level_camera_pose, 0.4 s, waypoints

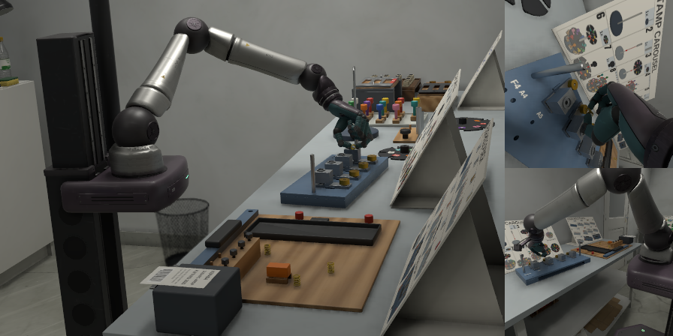R 240 488 2003, -10 85 -52, 98 -1 -21, 2, tips 18 34 106, 18 58 108, 7 44 67, -10 42 60, -21 41 54. Base. Camera 568, -2 25 97, 100 6 0
R560622751490585448598499479002t500500500i500500500m500500500r500500500l500500500 B500500500

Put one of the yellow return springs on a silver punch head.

R560621751489585448598499479001t500501499i500498499m500500501r500500501l501500500
